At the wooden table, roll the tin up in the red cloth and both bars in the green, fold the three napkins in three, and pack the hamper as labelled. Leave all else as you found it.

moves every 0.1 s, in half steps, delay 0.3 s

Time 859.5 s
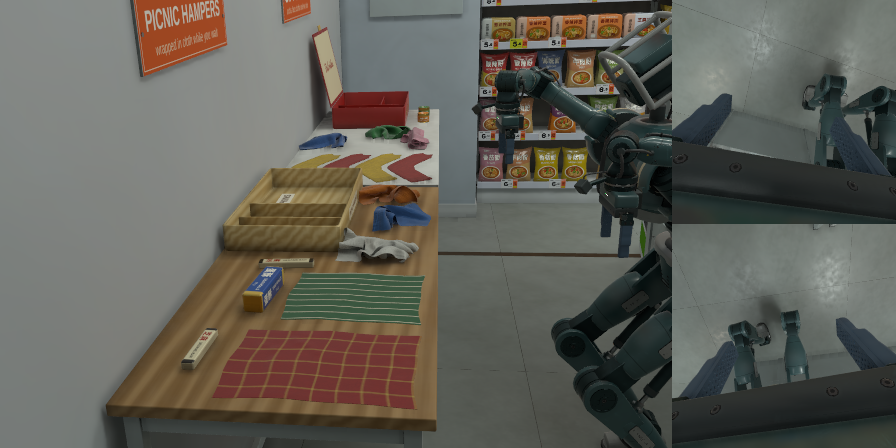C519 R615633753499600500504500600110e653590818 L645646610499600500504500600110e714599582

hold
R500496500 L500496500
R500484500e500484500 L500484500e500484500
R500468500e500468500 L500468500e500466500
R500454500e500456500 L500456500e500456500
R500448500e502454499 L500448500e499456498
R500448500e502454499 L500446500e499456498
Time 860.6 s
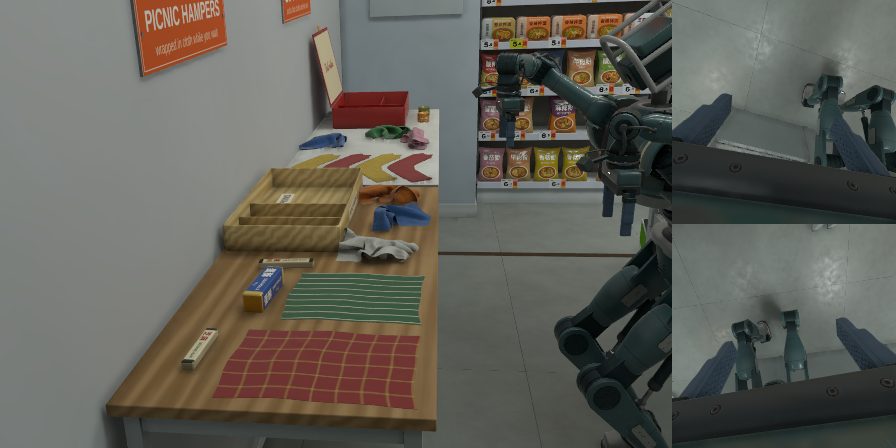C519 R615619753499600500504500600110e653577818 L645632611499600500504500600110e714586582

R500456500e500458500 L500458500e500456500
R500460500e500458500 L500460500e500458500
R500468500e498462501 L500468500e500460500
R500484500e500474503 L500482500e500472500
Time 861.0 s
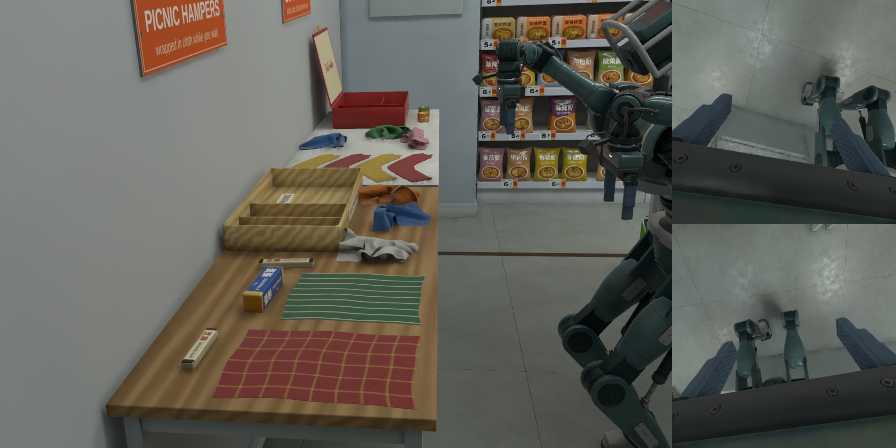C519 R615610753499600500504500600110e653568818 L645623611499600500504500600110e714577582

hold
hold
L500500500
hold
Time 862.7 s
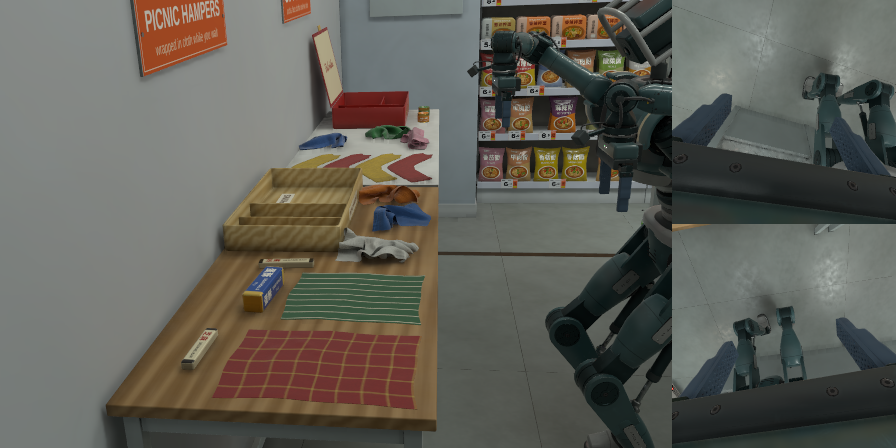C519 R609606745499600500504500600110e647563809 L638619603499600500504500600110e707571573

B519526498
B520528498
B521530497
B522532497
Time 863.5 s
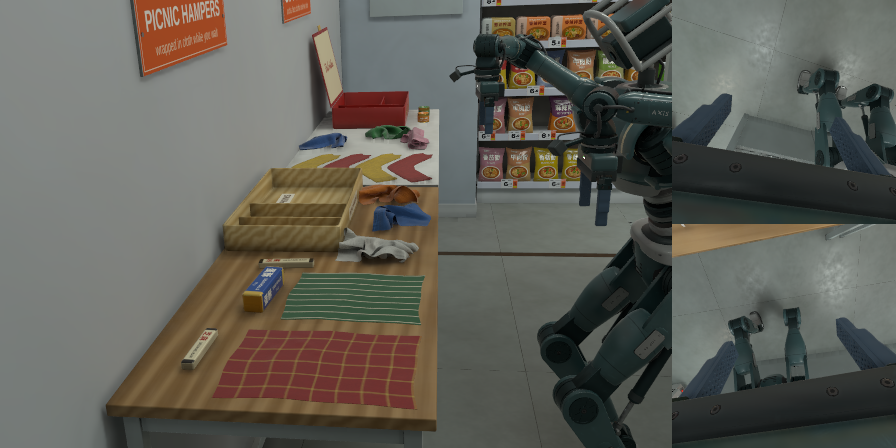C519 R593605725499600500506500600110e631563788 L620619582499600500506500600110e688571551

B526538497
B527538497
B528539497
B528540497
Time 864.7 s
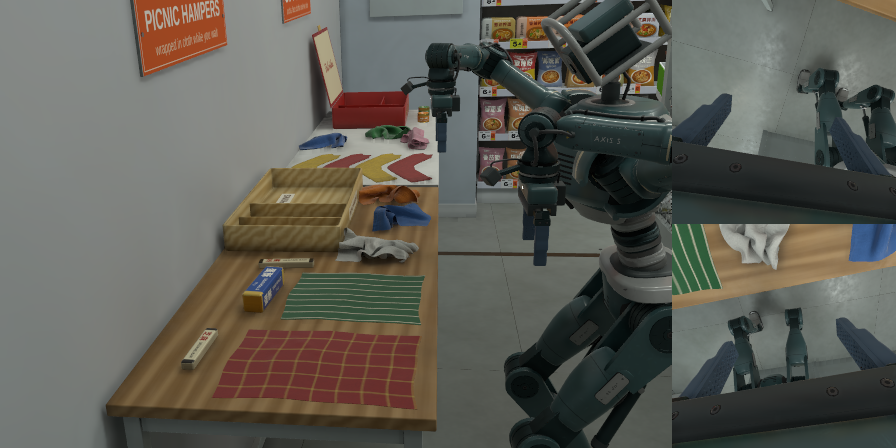C519 R557606681499600500508500600110e596563742 L580619537500600500508500600110e646571504

B529541497
B528540497
B528540496
B527539497
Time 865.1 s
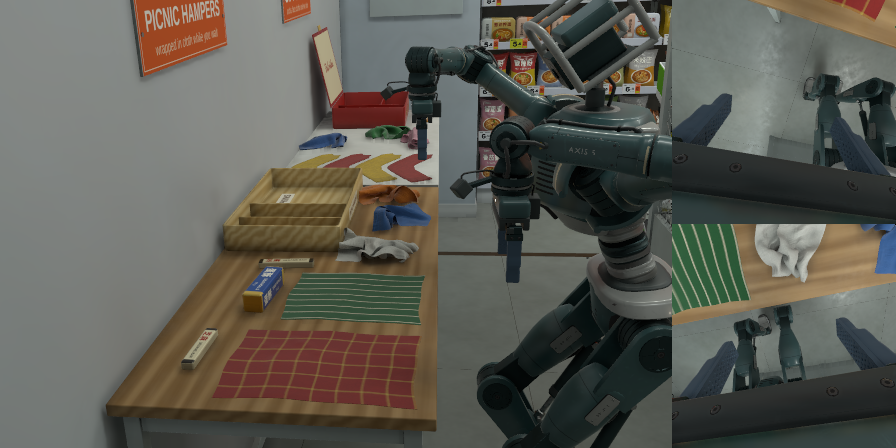C519 R543605665499600500509500600110e583563726 L565619521499600500509500600110e631571487

B526538497
B526537497
B525535497
B524534497
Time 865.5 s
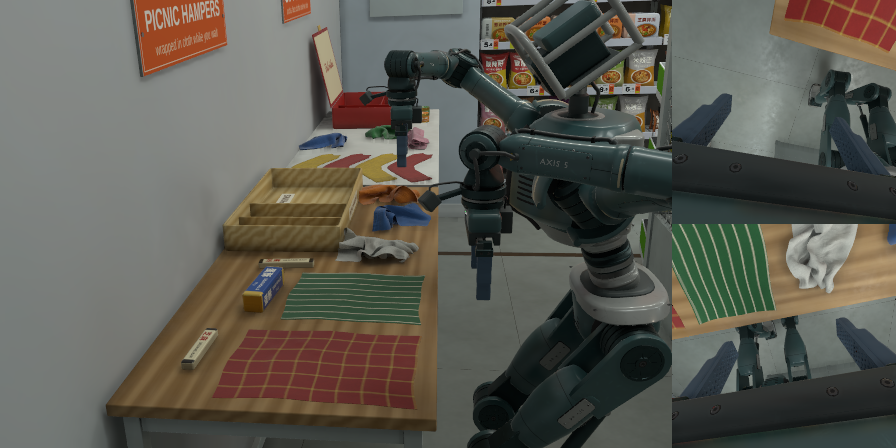C519 R531606651499600500510500599110e571563711 L551619506499600500510500599110e617571472

B522532498
B522531498
B521530498
B520528497
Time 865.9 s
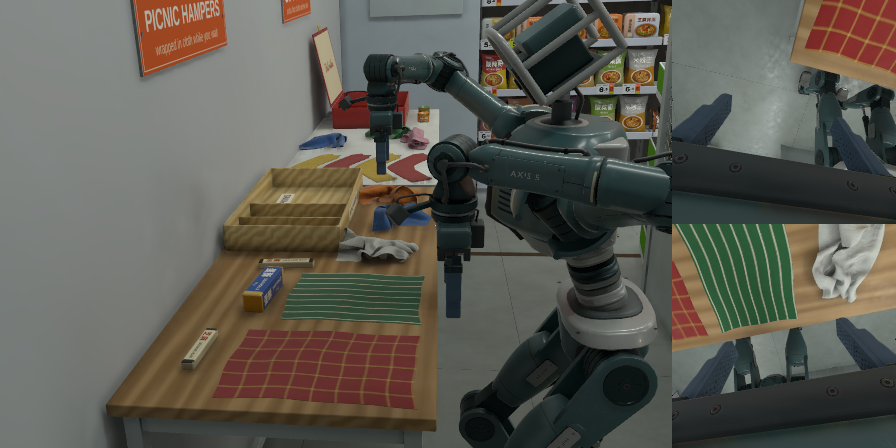C519 R519606638499600500511500599110e560563699 L538619493500600500511500599110e604571459

B518526498
B517524498
B515522498
B514520498
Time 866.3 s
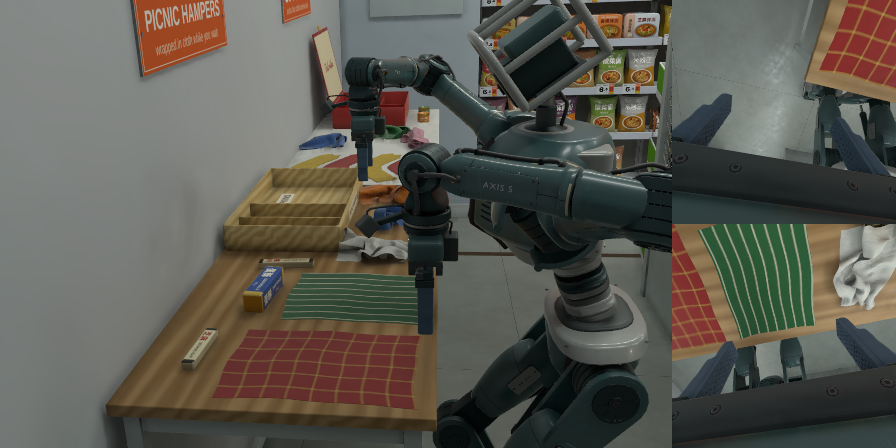C519 R510605627499600500512500599110e551563688 L528619483500600500512500599110e594571448

B513518499
B511516499
B509514499
B508512499
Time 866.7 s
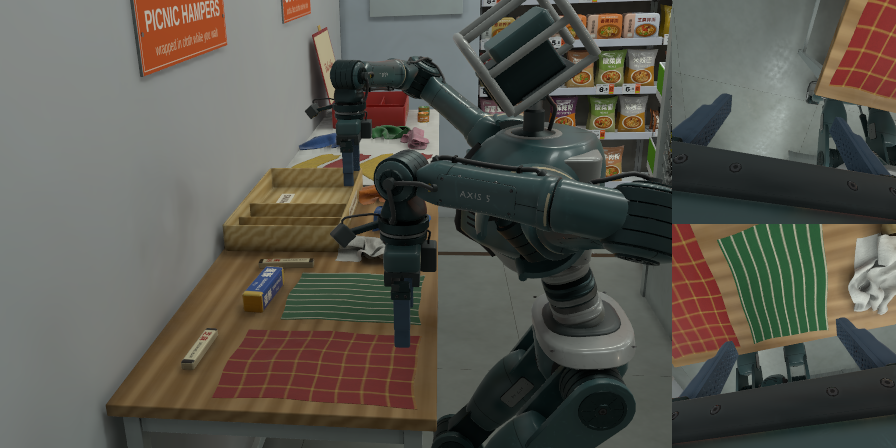C519 R503605619499600500512500599110e545563680 L520619475499600500512500599110e586571440

B507509499
B505507499
B503504500
hold
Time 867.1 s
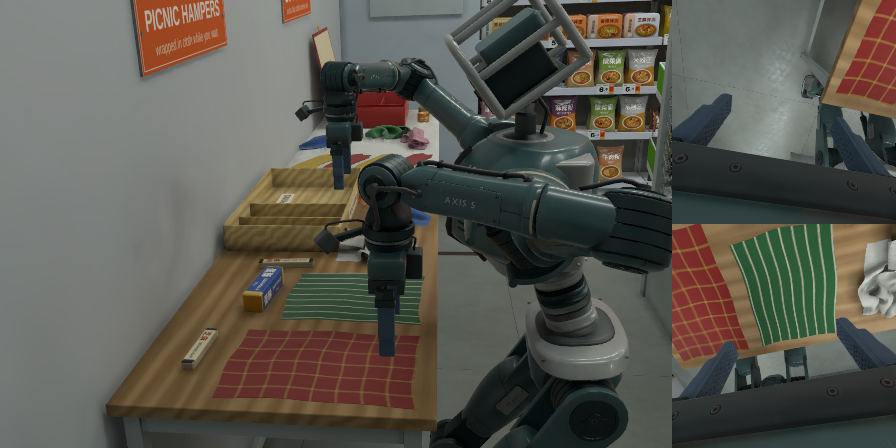C519 R498605614499600500513500599110e541563676 L515619470499600500513500599110e582571436

hold
hold
hold
hold
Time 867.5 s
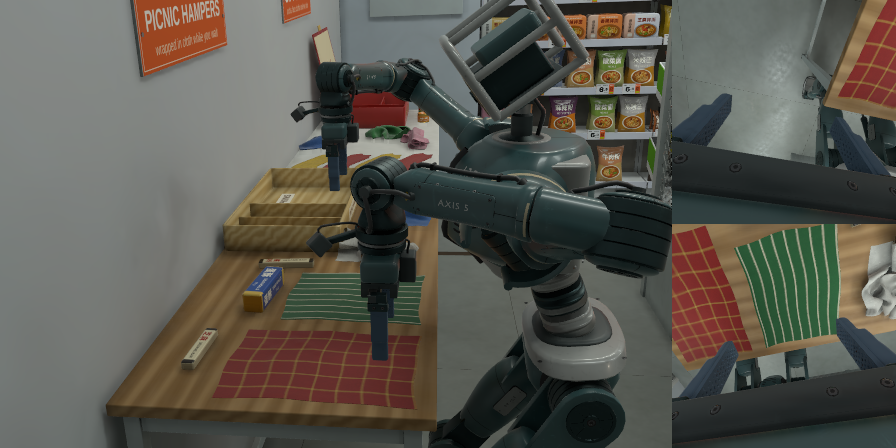C519 R497605613499600500513500599110e540563675 L514619469499600500513500599110e581571435

hold
R500500497
R501502492494502499500
R502502486490504500500
R502502480484506500500
R502502470482508499500
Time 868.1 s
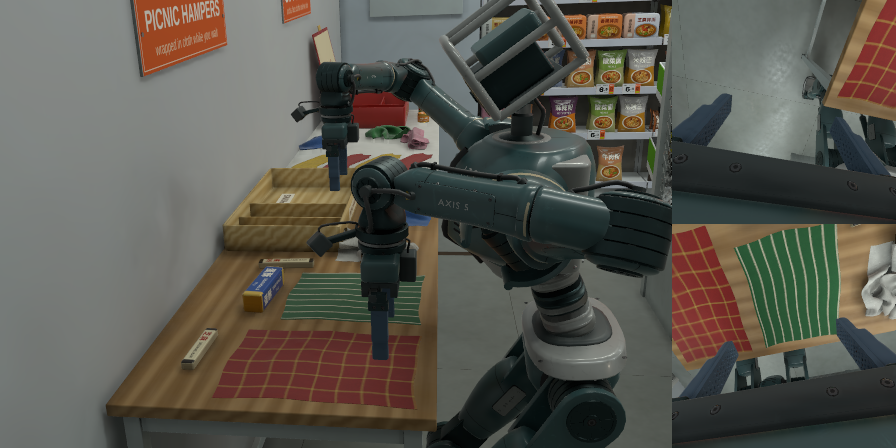C519 R497606613499600499513502599110e540563675 L514619469499600500513500599110e581571435

R501502463478510497500e502506506
R502500458472512497500e506506508
R504496453468514498500
R506492447463518496500
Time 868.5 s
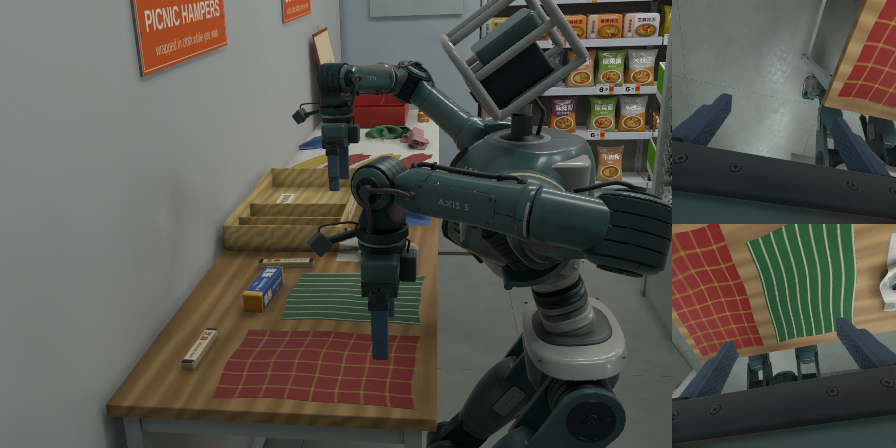C519 R497606608499599488518512598110e540564676 L514619469499600500513500599110e581571435

R505484442458520492500
R503476439454524490500e508516514
R502468438452526487500e512514516
R502460438448528485500e511520517
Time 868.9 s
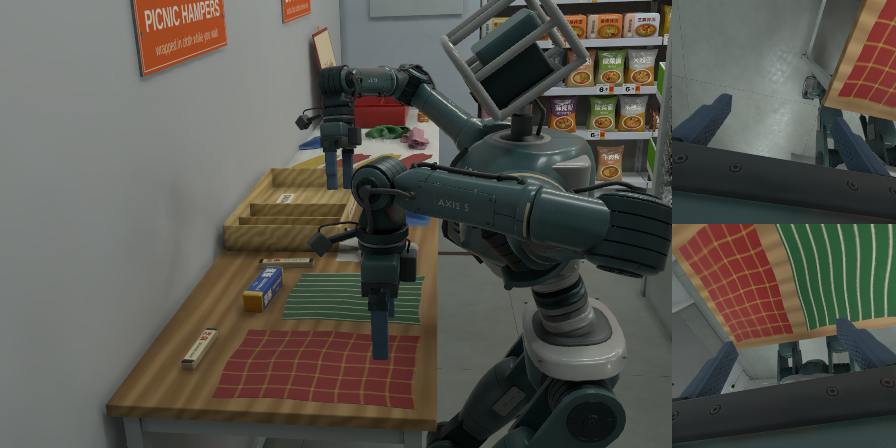C519 R498605598499593464529534589110e541568679 L514619469499600500513500599110e581571435

R497450441445532482500e512524518
R492440448441534477500e512526518
R487430454440536473500e511526517
R480420465437538468500e515526519
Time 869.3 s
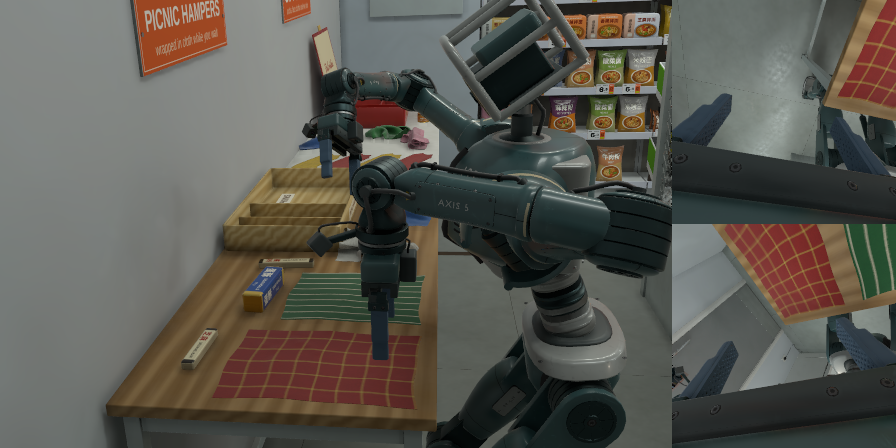C519 R498596583496571430552561560110e544571682 L514619469499600500513500599110e581571435

R473414478434540465500e518526519
R467412493432542462500e521526519
R456410509429542459500
R450412527427542456500
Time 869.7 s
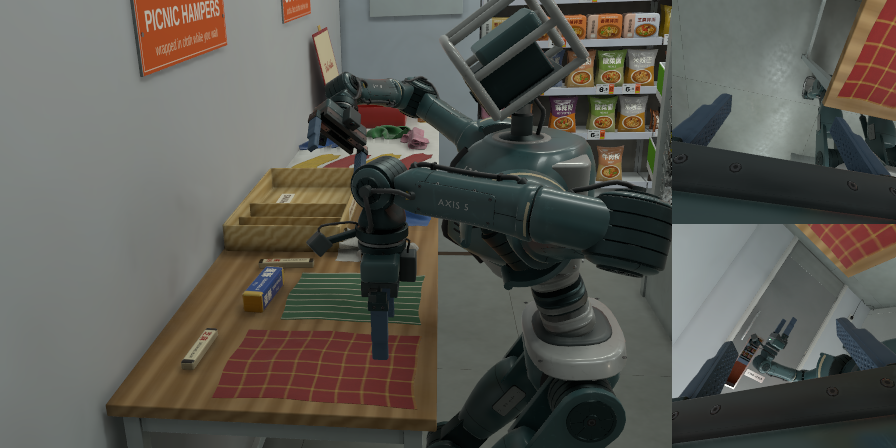C519 R495582576488541410573565520110e547577686 L514619469499600500513500599110e581571435

R444418545428542455500
R439424561426542454500
R435436572427542456500
R432456579431542455500e508526507
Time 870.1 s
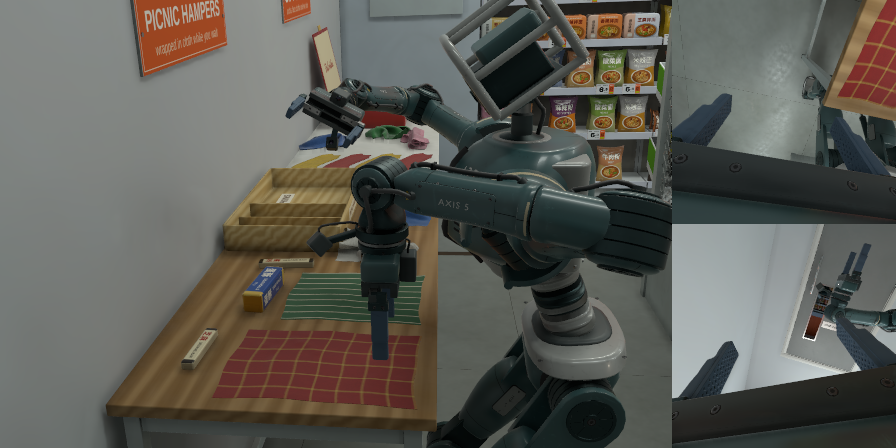C519 R486564579465499406588536467110e551582690 L514619469499600500513500599110e581571435

R432480579440542456500e505522506
R436510574453540453500e496524501
R447532568463538453500e496522501
R459554561473536447500e496520501
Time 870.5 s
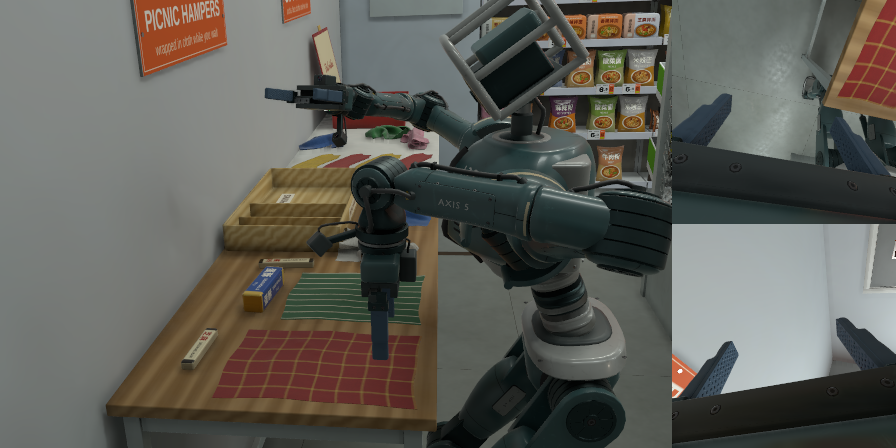C519 R473552595435473429576483437110e554587691 L514619469499600500513500599110e581571435

R474570554482532445500e497516500
R491584543491526443500e500512500
R507594535497520441500e504510502
R525598526503514439500e504510502
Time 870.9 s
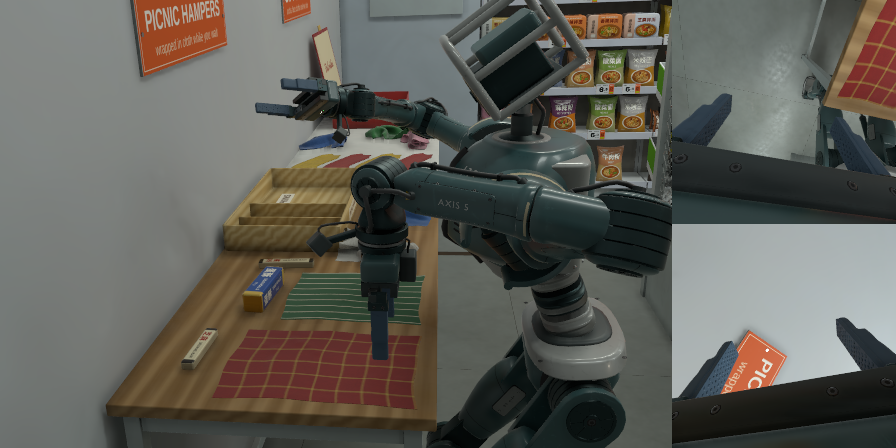C519 R462560609411486456543444430110e553591692 L514619469499600500513500599110e581571435

R542600518508508440500e503508500
R559602510512502437500e500510500
R569604507512498434500e497512500
R570604508507500428500e484516492
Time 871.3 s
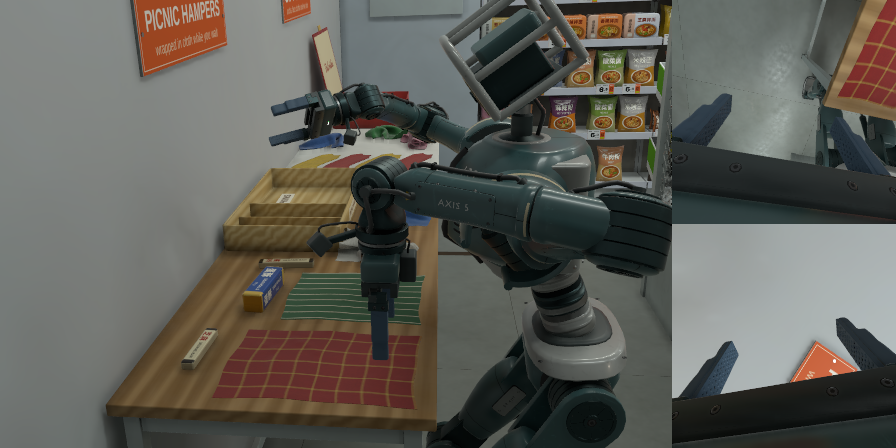C519 R465580615408525468507432427110e554593692 L514619469499600500513500599110e581571435

R550602512496514421500e465518484
R513594513483536424500e445522472
R482580512479554435500e433530464
R469572509481560446500e435532460
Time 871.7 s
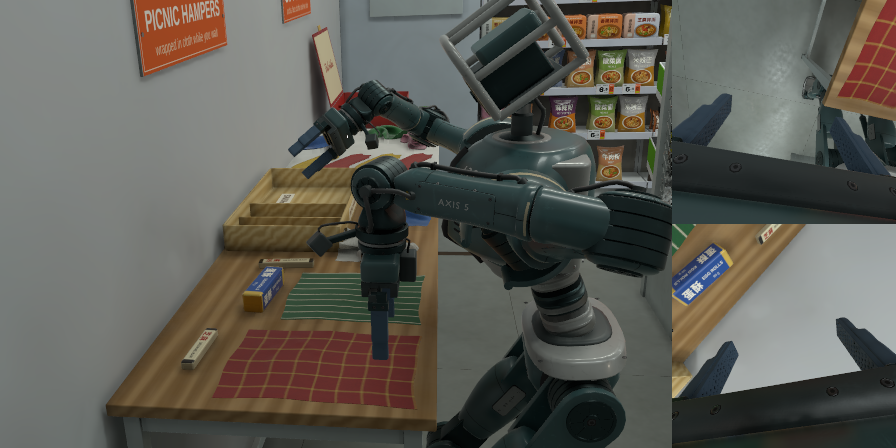C519 R479601617431567472475441423110e551597691 L514619469499600500513500599110e581571435

R468566508487560454500e443528461
R474560505491558459500e449522461
R481558502494554464500e457522465
R487556500497550467500e461526464
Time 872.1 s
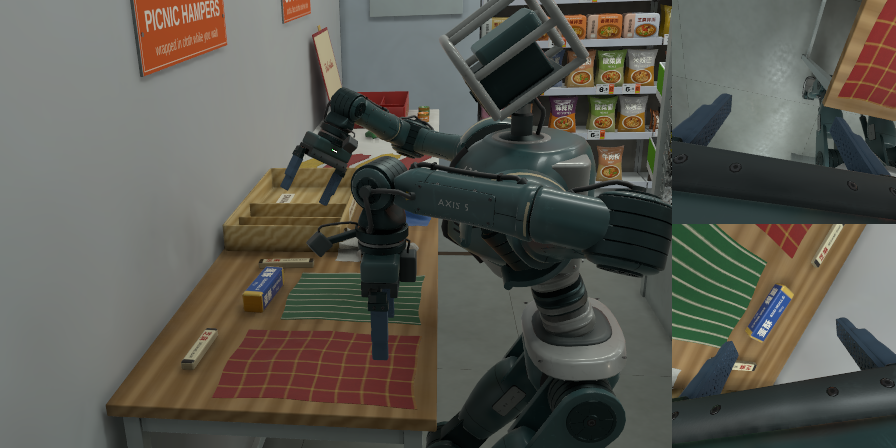C519 R476618619458589481426454450110e538603684 L514619469499600500513500599110e581571435

R490550497499546470500e468526466
R495548497502542473500e474524470
R498542497504536476500e475518471
R500536497505532481500e479518473
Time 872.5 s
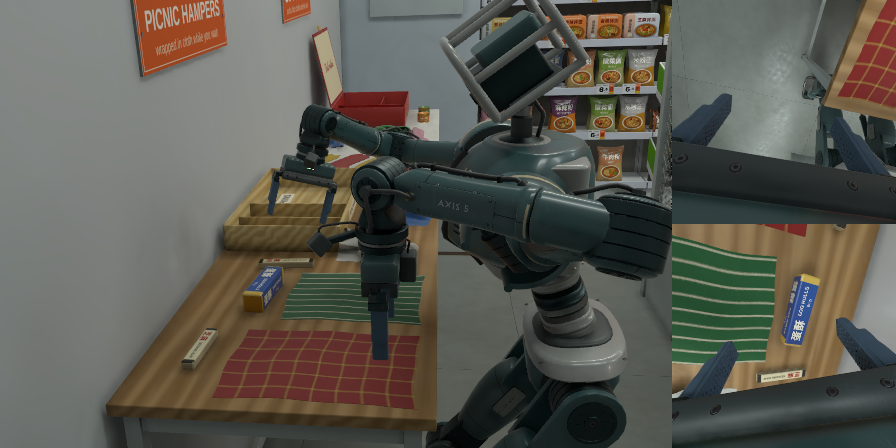C519 R472630620477597490404476485110e530608676 L514619469500600500513500599110e581571435

R502532496505528483500e484518477
R502526496504522486500
R502520499504518489500
R502514499503514490500
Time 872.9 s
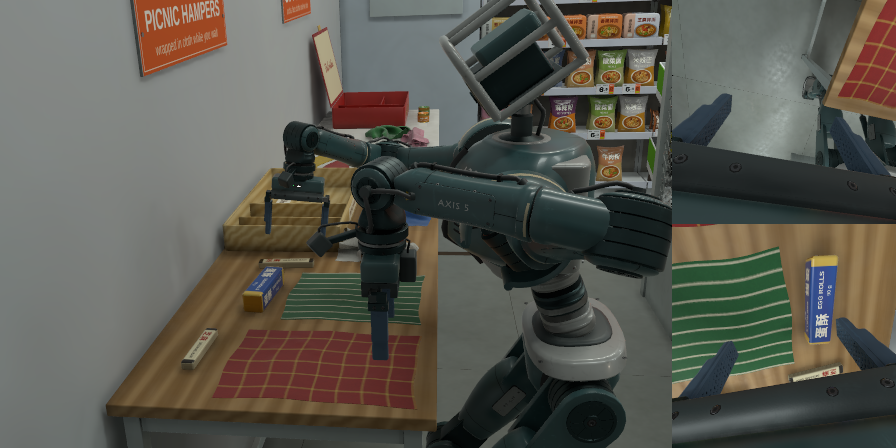C519 R472639619492600497401492510110e526612671 L514619469499600500513500599110e581571435

R502510499502508493500
R500506497500504497500
hold
hold
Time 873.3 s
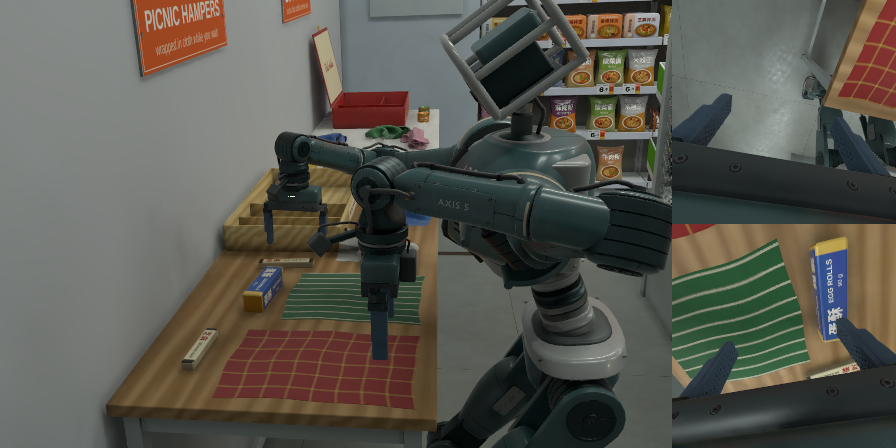C519 R473643618500600500403500522110e524613668 L514619469499600500513500599110e581571435

hold
R491504502500500500465
R480510503
R467516503e489482493
R460522504e485472491
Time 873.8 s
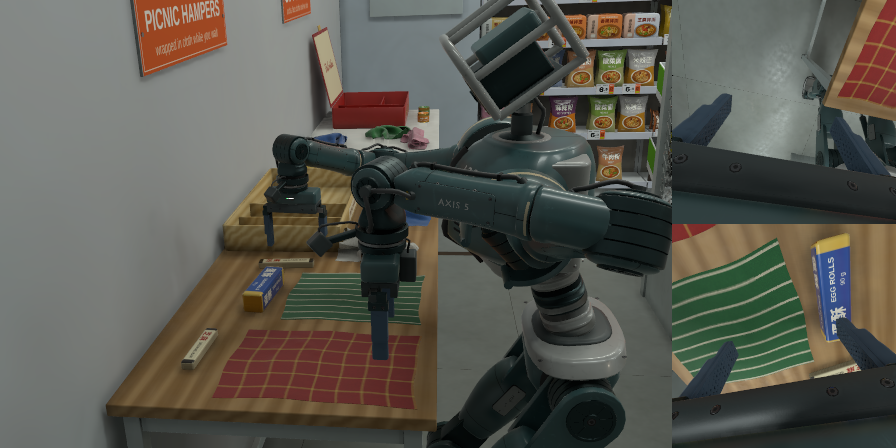C519 R473643618500600500403500523110e524613668 L514619469499600500513500599110e581571435

R457522506501500502500e487476490
R457522506e488492484
R457524504e487500480
R457528504
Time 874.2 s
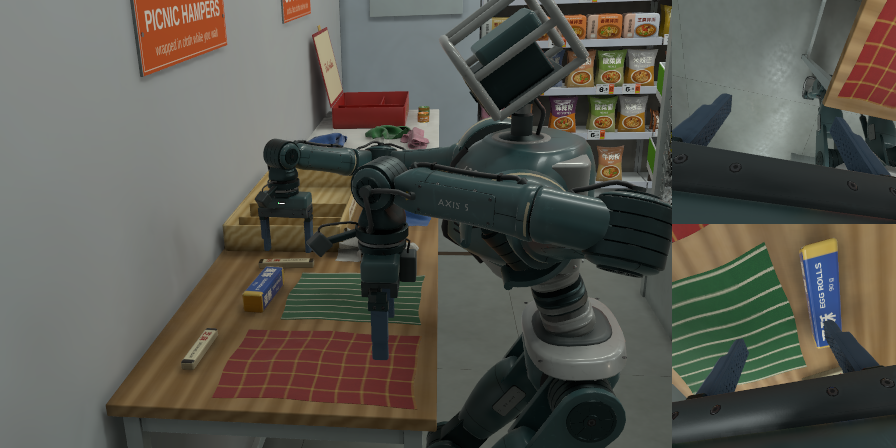C519 R465647619501600500403501523076e521609666 L514619469499600500513500599110e581571435

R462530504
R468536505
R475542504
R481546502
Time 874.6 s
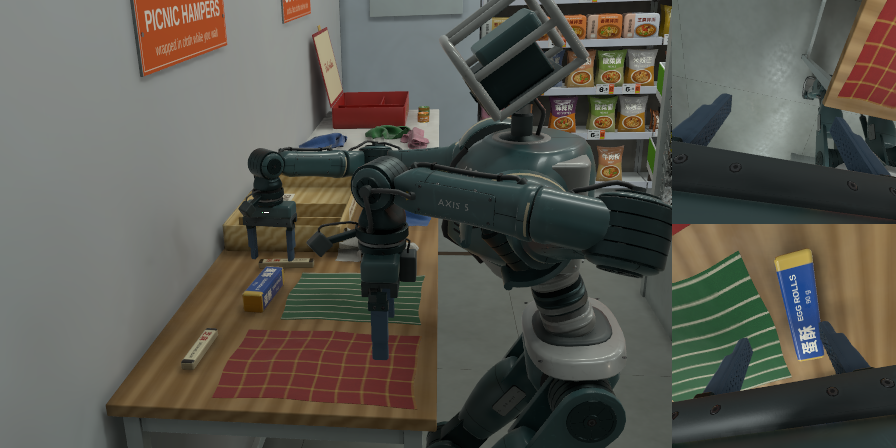C519 R456652620500600500403500523075e518610661 L514619469499600500513500599110e581571435

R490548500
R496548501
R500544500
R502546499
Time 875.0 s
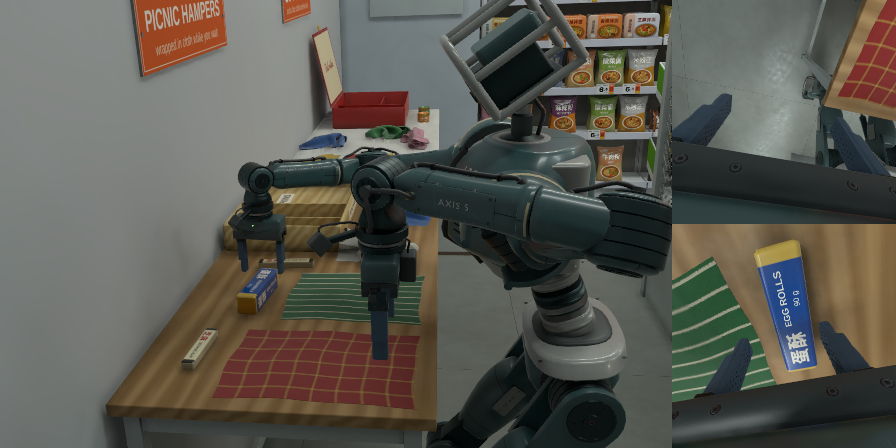C519 R452661621500600500403500523075e517614658 L514619469499600500513500599110e581571435

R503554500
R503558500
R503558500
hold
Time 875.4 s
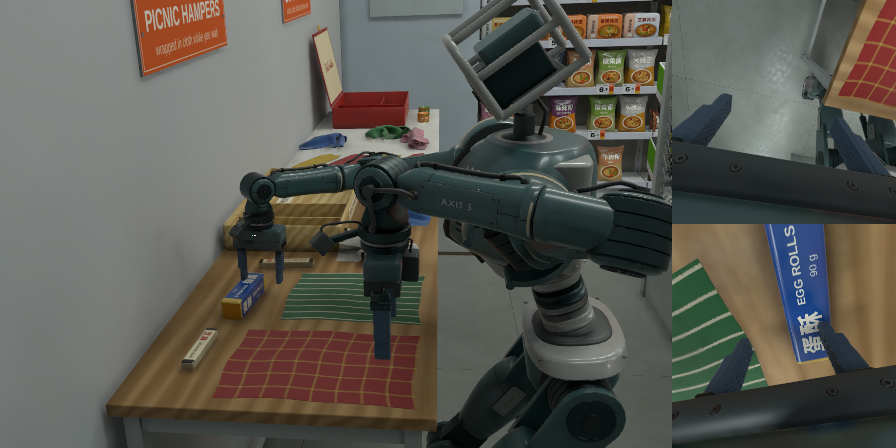C519 R451665621496600501403496524073e518615659 L515618469499600500513500599110e581571435

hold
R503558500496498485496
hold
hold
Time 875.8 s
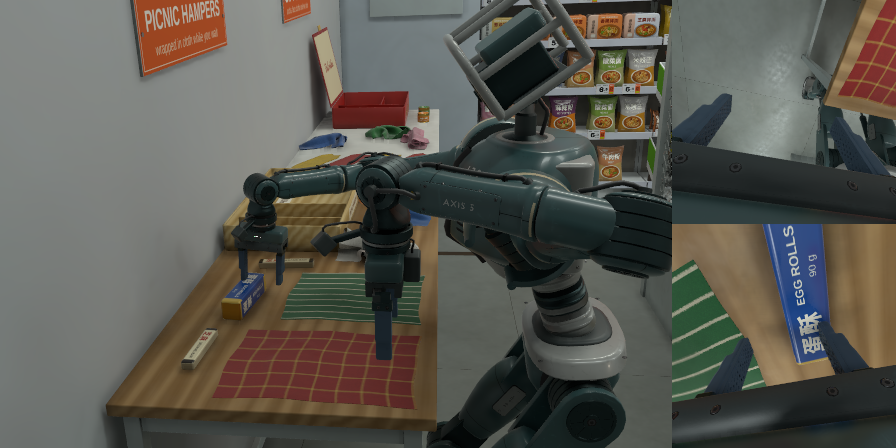C519 R451665621493600502403493524073e518616659 L515619469499600500513500599110e581571435

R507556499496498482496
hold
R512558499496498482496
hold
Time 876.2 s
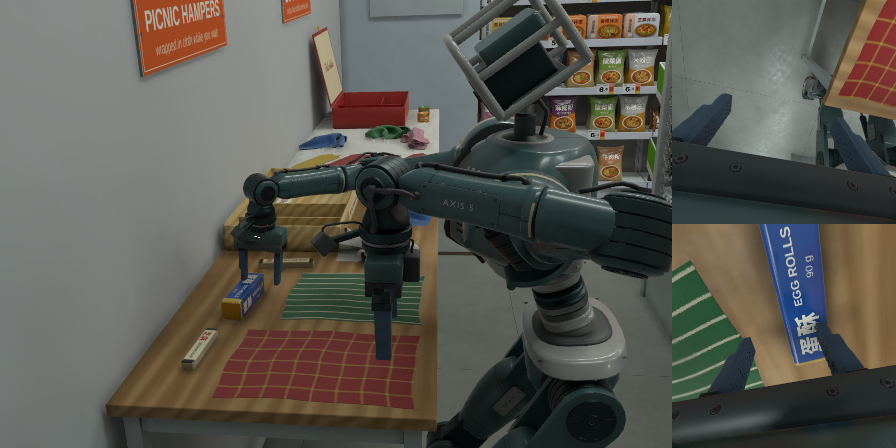C519 R450665621492600502403492524065e518616659 L515619469499600500513500599110e581571435

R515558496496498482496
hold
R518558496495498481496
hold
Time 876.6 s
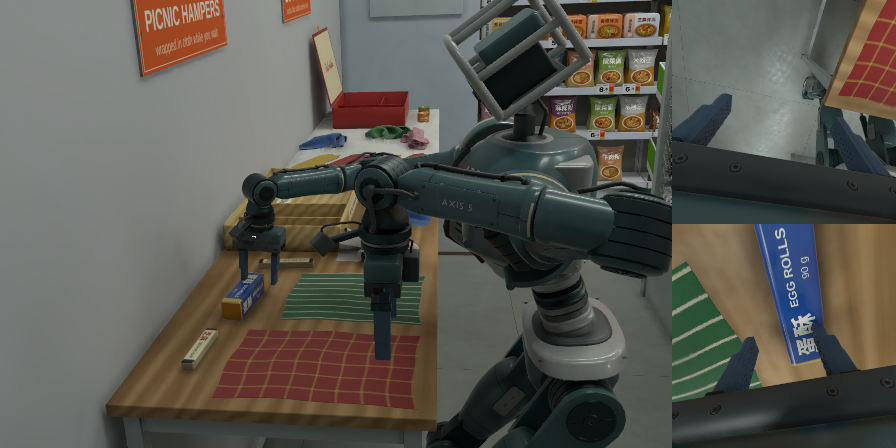C519 R449665621491600502403491524058e518615659 L515619469499600500513500599110e581571435

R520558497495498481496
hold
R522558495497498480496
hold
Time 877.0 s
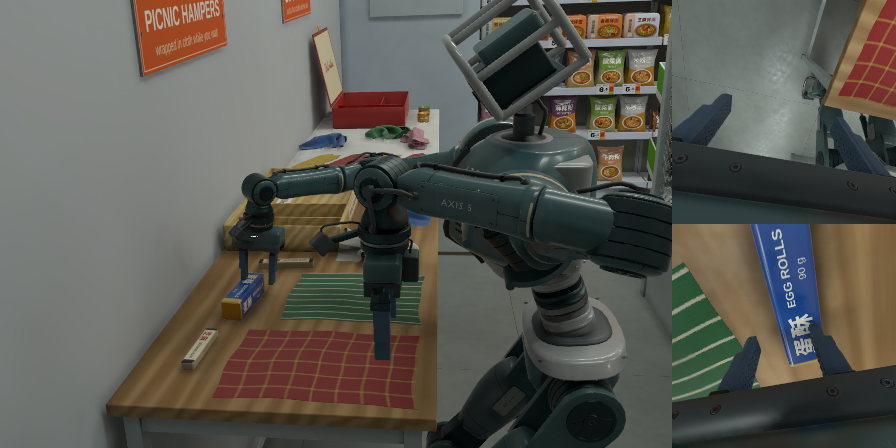C519 R449665621491600502403491524053e518615659 L515619469499600500513500599110e581571435

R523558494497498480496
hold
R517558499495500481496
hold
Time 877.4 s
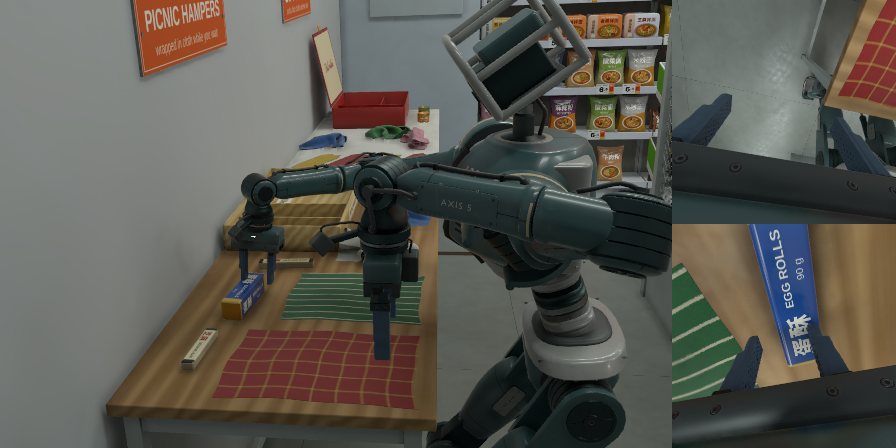C519 R449665621492600502403491524048e518615659 L515619469499600500513500599110e581571435

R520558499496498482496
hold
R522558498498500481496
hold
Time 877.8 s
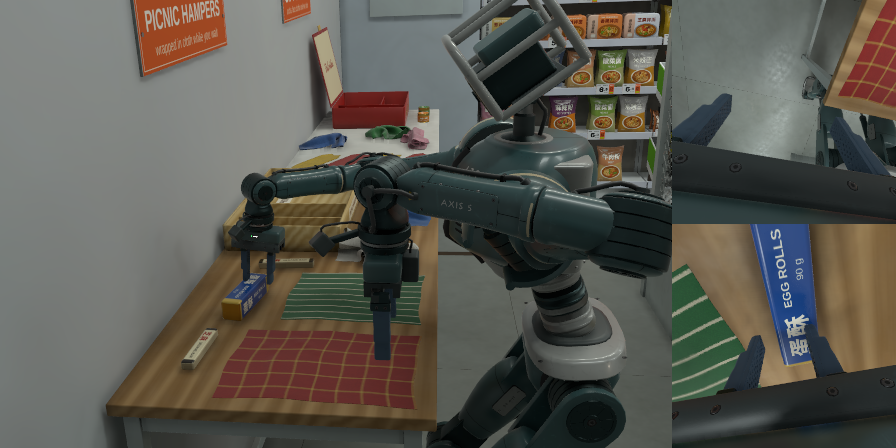C519 R449665621492600502403492524044e518615659 L515619469499600500513500599110e581571435

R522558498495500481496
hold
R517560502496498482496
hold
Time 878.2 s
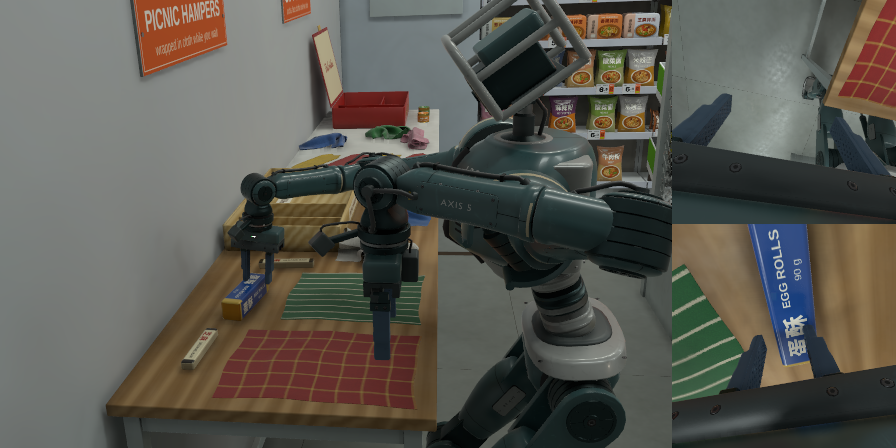C519 R449665621492600502403492524038e518615659 L515619469499600500513500599110e581571435

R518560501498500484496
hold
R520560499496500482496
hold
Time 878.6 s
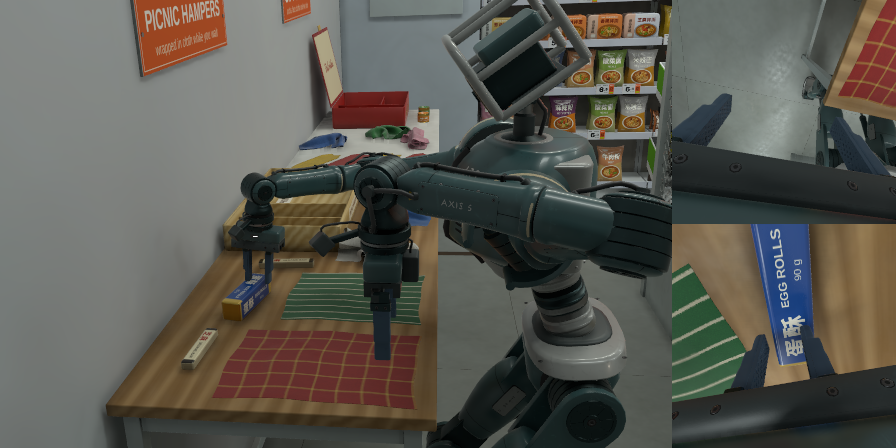C519 R449665621492600501403492523034e518615659 L515619469499600500513500599110e581571435

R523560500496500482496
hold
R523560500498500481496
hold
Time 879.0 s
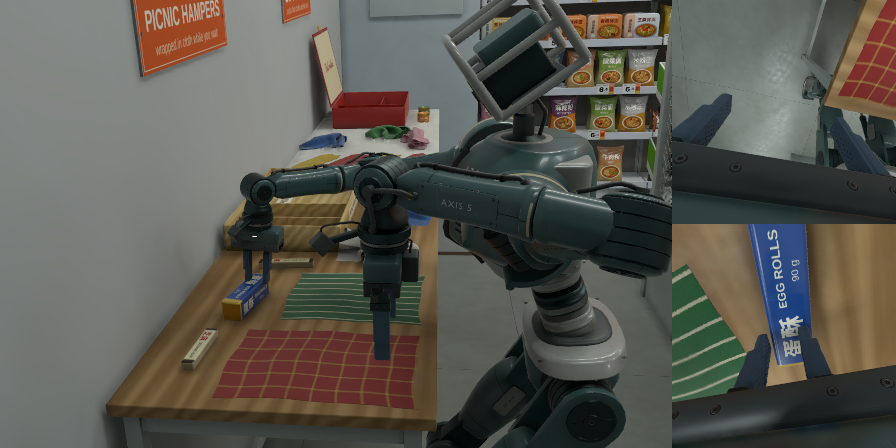C519 R449665621492600501403492524030e518615658 L515619469499600500513500599110e581571435

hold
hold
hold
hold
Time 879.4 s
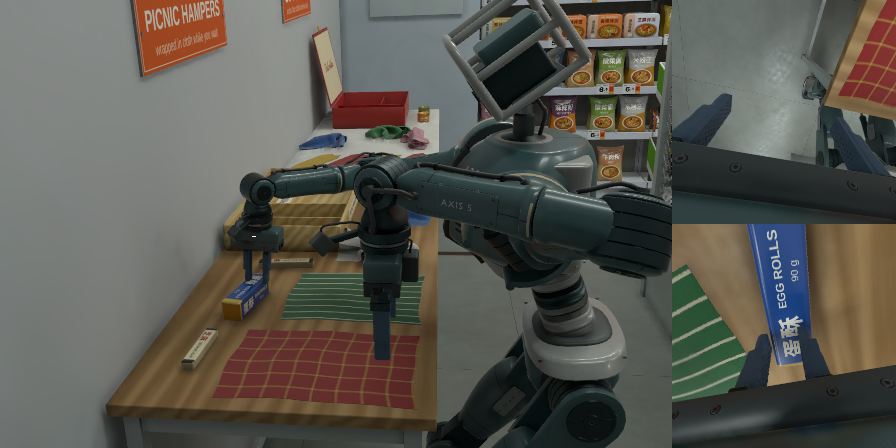C519 R449665621493600502403492524030e518615658 L515619469499600500513500599110e581571435

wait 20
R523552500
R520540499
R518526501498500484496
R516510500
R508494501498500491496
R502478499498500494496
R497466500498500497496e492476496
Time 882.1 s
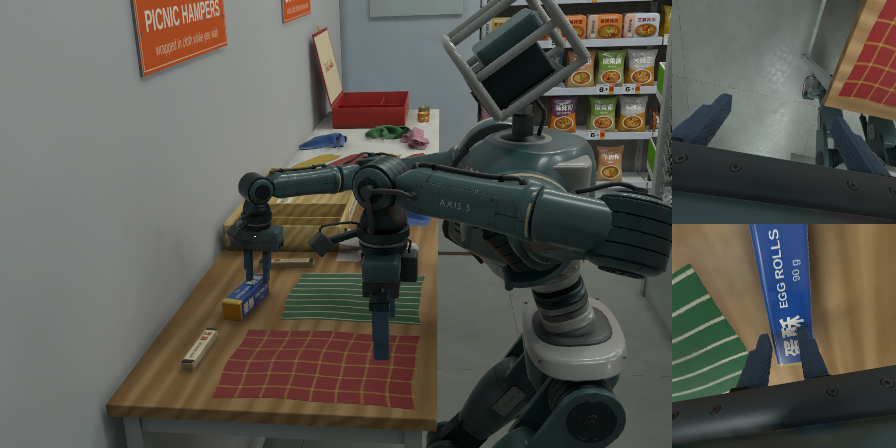C519 R450664621496600501403496524026e517615658 L514619469499600500513500599110e581571435

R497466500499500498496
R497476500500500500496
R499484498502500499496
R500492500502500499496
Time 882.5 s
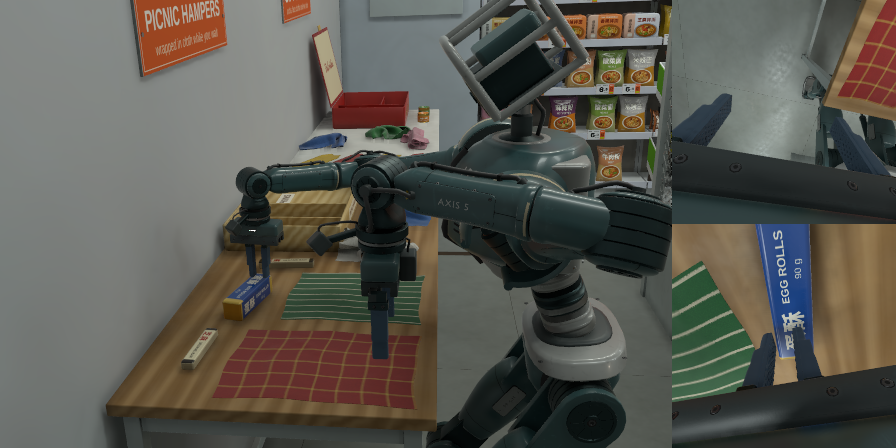C519 R450660621499600500403499524018e516611657 L514618469499600500513500599110e581571435

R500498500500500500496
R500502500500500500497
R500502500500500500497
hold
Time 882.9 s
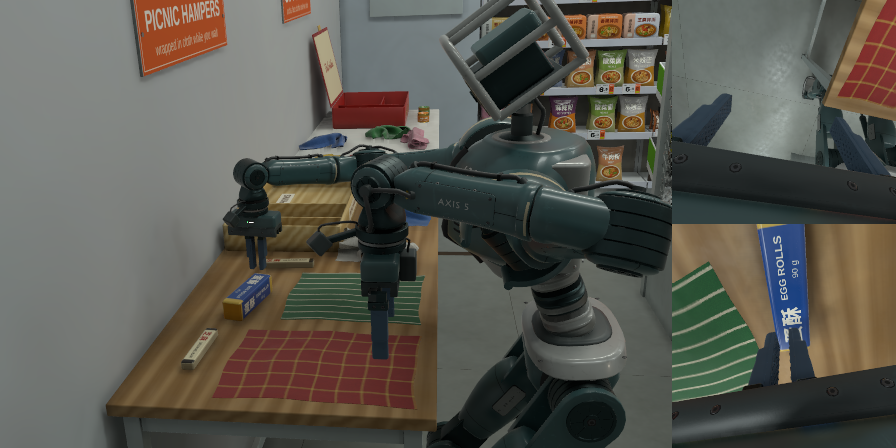C519 R450656621500600501403500524010e516610657 L514618469499600500513500599110e581571435

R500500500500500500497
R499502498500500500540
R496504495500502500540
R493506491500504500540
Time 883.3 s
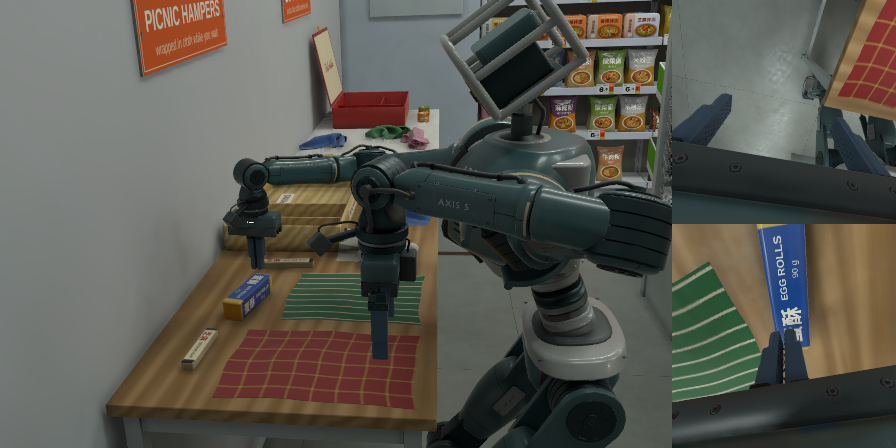C519 R450656621500600501403500524000e516610657 L514618469499600500513500599110e581571435

R490506485500506500540
R488508482500506500540
R488508482500506500540
R489508483500508500540
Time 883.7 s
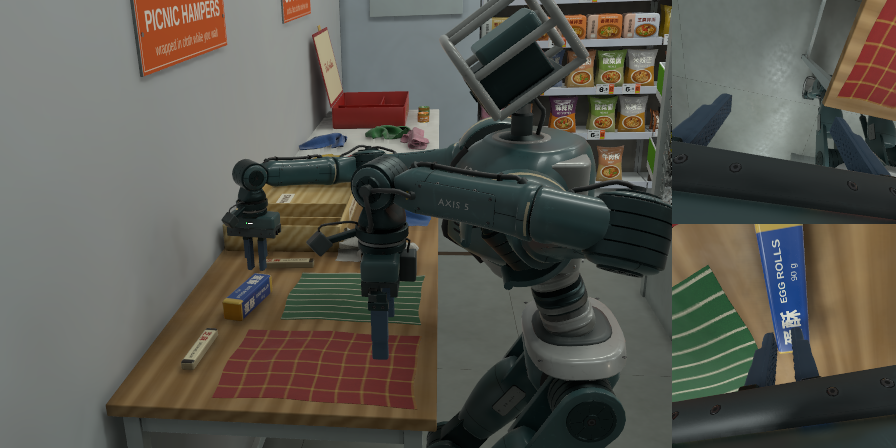C519 R449657619500600501403500526026e515610655 L514619469499600500513500599110e581571435

R489506483500508500500
R489506483500506500500
R490506485498504501500
R493506488498504501500
